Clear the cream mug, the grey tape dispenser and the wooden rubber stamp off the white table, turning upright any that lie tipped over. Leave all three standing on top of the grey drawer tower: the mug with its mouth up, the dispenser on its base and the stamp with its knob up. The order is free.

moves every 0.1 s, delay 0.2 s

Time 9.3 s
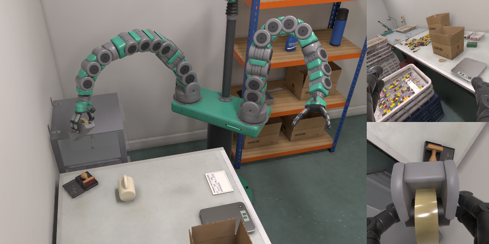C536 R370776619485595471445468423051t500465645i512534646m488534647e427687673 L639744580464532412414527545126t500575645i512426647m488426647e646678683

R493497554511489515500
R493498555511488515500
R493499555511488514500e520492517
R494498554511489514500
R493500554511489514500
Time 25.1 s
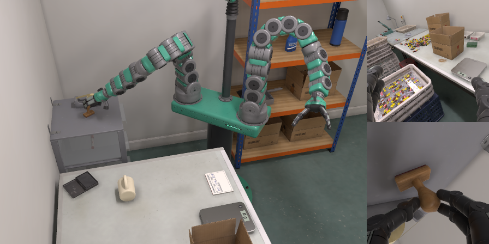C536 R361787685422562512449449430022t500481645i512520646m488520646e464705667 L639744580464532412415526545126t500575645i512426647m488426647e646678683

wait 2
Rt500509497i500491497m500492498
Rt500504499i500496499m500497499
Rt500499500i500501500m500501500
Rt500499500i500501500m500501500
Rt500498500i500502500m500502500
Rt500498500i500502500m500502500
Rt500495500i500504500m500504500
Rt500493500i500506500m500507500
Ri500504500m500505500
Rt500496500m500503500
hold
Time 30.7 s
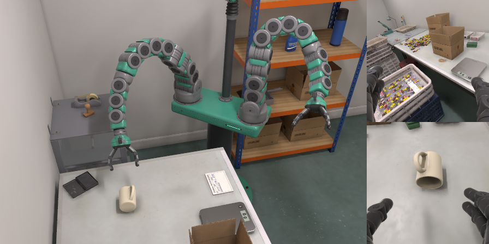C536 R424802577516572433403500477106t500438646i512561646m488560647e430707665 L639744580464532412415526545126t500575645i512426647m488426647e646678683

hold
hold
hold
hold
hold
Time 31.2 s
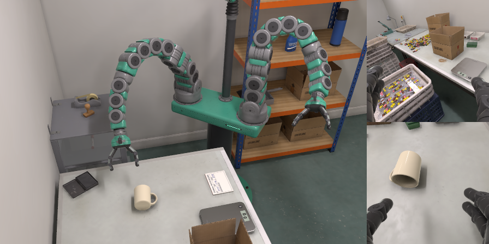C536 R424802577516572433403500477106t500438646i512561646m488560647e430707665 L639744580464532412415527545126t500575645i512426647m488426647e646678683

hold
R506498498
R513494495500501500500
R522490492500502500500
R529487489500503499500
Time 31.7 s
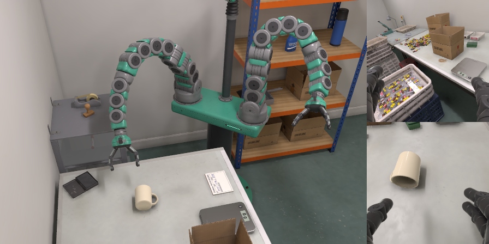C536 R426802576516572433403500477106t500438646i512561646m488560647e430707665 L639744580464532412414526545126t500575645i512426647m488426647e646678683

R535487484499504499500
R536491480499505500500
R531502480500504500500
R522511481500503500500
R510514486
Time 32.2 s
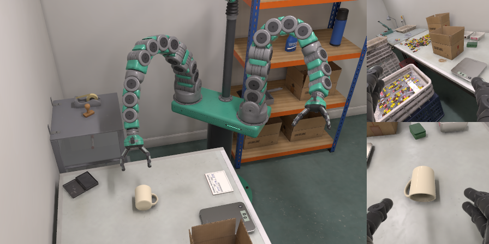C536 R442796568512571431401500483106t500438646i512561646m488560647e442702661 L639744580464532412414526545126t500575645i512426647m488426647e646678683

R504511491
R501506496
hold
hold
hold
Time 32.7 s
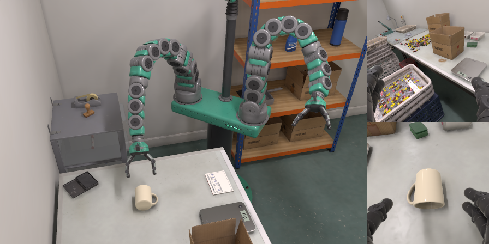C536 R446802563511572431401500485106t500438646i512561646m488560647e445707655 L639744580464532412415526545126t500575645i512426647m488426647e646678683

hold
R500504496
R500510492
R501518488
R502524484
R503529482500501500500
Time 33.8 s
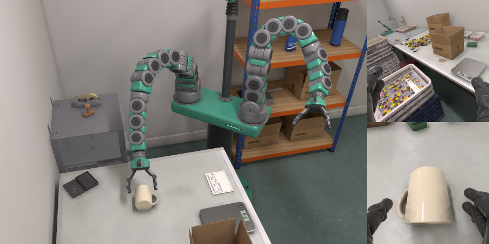C536 R448818552510572431401500486106t500438646i512561646m488560647e446721644 L639744580464532412414527545126t500575645i512426647m488426647e646678683

R501510493
R501507495
R501504498
hold
hold
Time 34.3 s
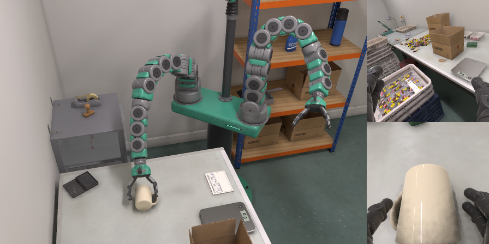C536 R448824548510572431401500486106t500438646i512561646m488560647e448728639 L639744580464532412414526545126t500575645i512426647m488426647e646678683

hold
Rt500506500i500494500m500496499
Rt500512500i500488500m500491499
Rt500512500i500487501m500489500
Ri500487500m500488500
Rt500504500i500488500m500487500
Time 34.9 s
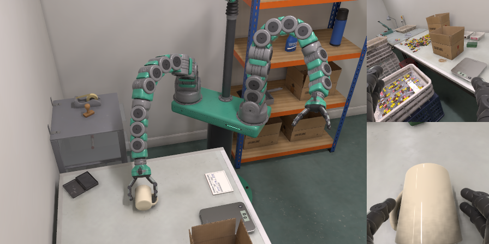C536 R448824548510572431401500486092t500446646i512554646m488555646e448728639 L639744580464532412414526545126t500575645i512426647m488426647e646678683

Rt500503500i500489500m500488500
Rt500505500i500495500m500489500
Rt500508500i500501500m500502500
Ri500493499m500493499
Rt500519499i500483498m500484498
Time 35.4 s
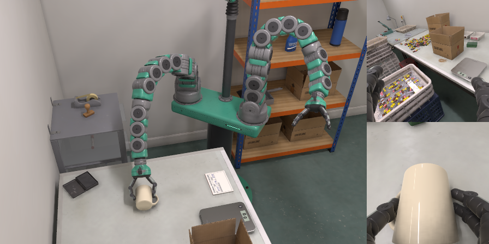C536 R448824548510572431401500486073t500451646i512541647m488541647e448728639 L639744580464532412415526545126t500575645i512426647m488426647e646678683

Rt500528495i500474495m500474495
Ri500476496m500476496
Rt500531494i500474495m500473495
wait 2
R500492500
R499483500
R496469503500499501500
R493460509501498501500
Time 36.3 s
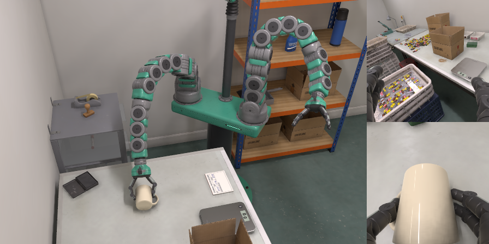C536 R448824548510572431401500486069t500453646i512539646m488540646e448728639 L639744580464532412415526545126t500575645i512426647m488426647e646678683

R487454515504496504500
R482453520507493507500e510452510
R480458523510491510500e511458509
R479462524511489511500e513464508
R477466526511489512500 L500500500
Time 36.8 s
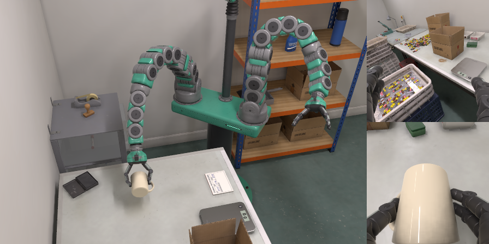C536 R443804553508575435402494481069t500453646i512539646m488540647e451708643 L639744580464532412414526545126t500575645i512426647m488426647e646678683

R476470527511489512500
R475474529512489512500
R473478531512490511500
R471482532511490512500
R470484533511489512500
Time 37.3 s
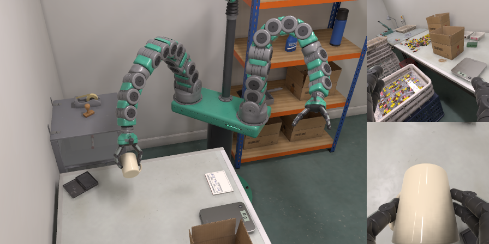C536 R431788567502588452410480461069t500453646i512539646m488540647e456693648 L639744580464532412414526545126t500575645i512426647m488426647e646678683

R470488534511489512500
R470492534511489512500
R470495534512489512500
R470497535512490512500
R470499536512490512500
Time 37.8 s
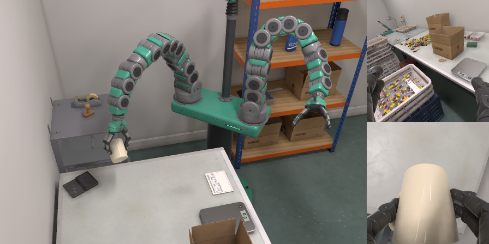C536 R415781584490594468425471440069t500453646i512539646m488540647e456687653 L639744580464532412415526545126t500575645i512426647m488426647e646678683

R470500536511489513500
R469500535511489513500
R470499535512490512500
R470498535512490512500
R470498535511489513500
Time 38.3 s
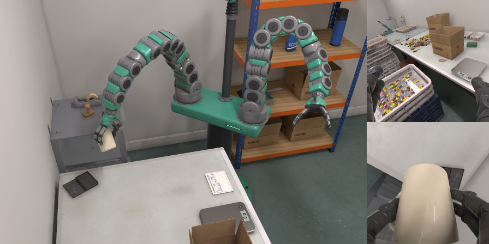C536 R399781603474595483445470422069t500453645i512539646m488540647e456686656 L639744580464532412415526545126t500575645i512426647m488426647e646678683

R470499535511489513500
R470500535512490513500
R470500536512490513500
R470499535512490513500
R471500536512490512500
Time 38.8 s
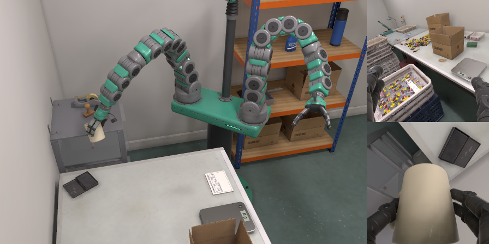C536 R383781621456589494466477409069t500453645i512539646m488540647e457687659 L639744580464532412415526545126t500575645i512426647m488426647e646678683

R470500536511490512500
R469500536511489513500
R469502537511490512500
R470505537509492510500
R472506534507494507500
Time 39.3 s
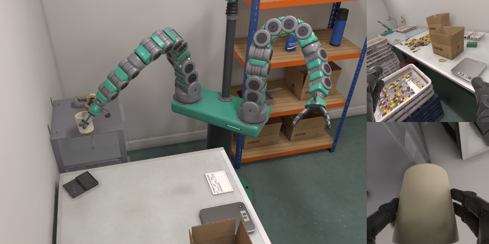C536 R367781639438578500488491401069t500453645i512539646m488540647e457691662 L639744580464532412415526545126t500575645i512426647m488426647e646678683

R477510528504497505500
R484514520502499502500
R491514510
R497511504
R500505501
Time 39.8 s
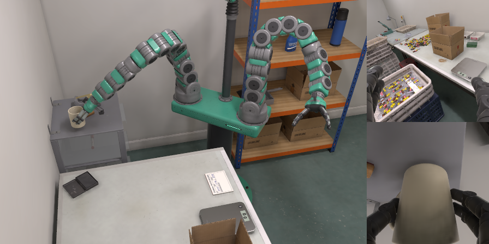C536 R353785654429571501498500400069t500453645i512539646m488540647e451697666 L639744580464532412415526545126t500575645i512426647m488426647e646678683

R500501500
hold
hold
hold
R500501500
R500504500500500501500
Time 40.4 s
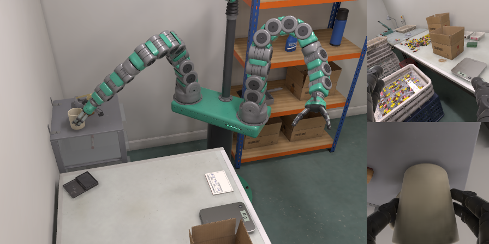C536 R352789656429571502498500400069t500453645i512539646m488540647e450699665 L639744580464532412415526545126t500575645i512426647m488426647e646678683

R500505500
R501505500
R501505500
R500499500500500500500
hold
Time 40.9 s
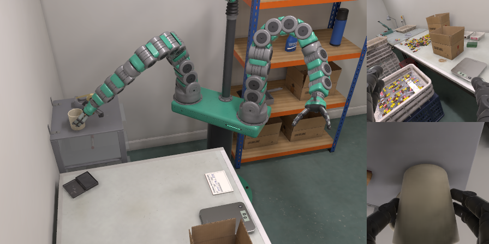C536 R353790655429570502498500400069t500453645i512539646m488540647e450701664 L639744580464532412414526545126t500575645i512426647m488426647e646678683

hold
hold
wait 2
R500500500t500524497i500481497m500480497
Rt500508500i500494500m500493500
Rt500499500i500501500m500501500
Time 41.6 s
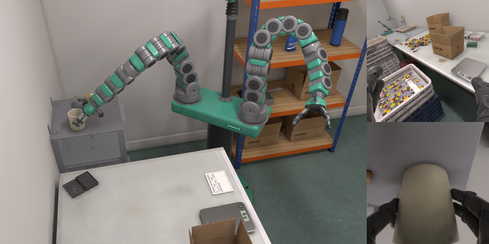C536 R352790655429570502498500400069t500453645i512539646m488540647e450701664 L639744580464532412415526545126t500575645i512426647m488426647e646678683

Rt500499500i500501500m500501500
Rt500498500i500502500m500502500
Rt500498500i500502500m500502500
Rt500495500i500507500m500507500
Rt500494500i500511500m500509500
Rt500497500i500509500
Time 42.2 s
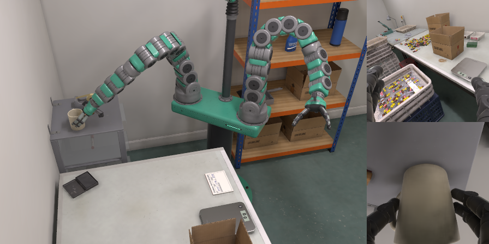C536 R352790655429570502498500400075t500450645i512542647m488543647e450701664 L639744580464532412414526545126t500575645i512426647m488426647e646678683

Rt500501500m500504500
Rt500502500
hold
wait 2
R504492500t500497500i500503500m500503500
R508483500t500493500i500507500m500507500
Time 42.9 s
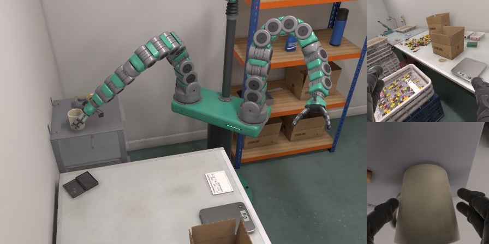C536 R352790655429570502498500400087t500448645i512552647m488551647e450701664 L639744580464532412415526545126t500575645i512426647m488426647e646678683

R514472500
R520464501
R526458505
R532455509
R536457513
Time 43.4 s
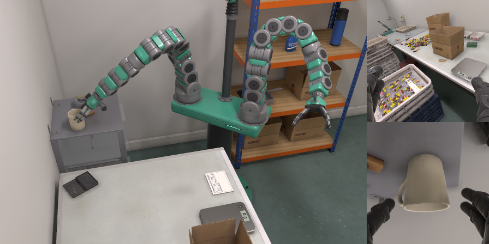C536 R359777655428570501498499400100t500441646i512558647m488558647e457692667 L639744580464532412414526545126t500575645i512426647m488426647e646678683

R538460516
R537466517
R535471517
R529479516
R524482514
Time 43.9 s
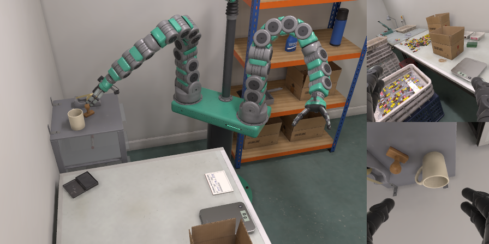C536 R378756663428570500499499400100t500441646i512558647m488558647e477676680 L639744580464532412415526545126t500575645i512426647m488426647e646678683

R517488510
R511492506
R505496503
R502499501
hold
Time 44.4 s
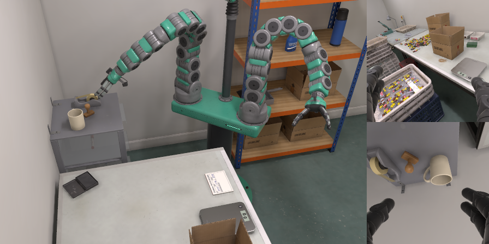C536 R387749668428570501498500400100t500441646i512558647m488558647e488670688 L639744580464532412414526545126t500575645i512426647m488426647e646678683

hold
hold
hold
hold
hold
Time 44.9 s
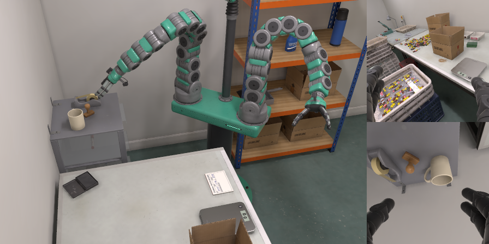C536 R388749668429570502498500400100t500441646i512558647m488558647e488670689 L639744580464532412414526545126t500575645i512426647m488426647e646678683

hold
hold
hold
hold
hold
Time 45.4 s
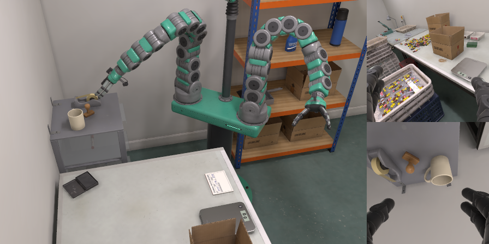C536 R388749668429570502498500400100t500441646i512558647m488558647e488670689 L639744580464532412414526545126t500575645i512426647m488426647e646678683

done
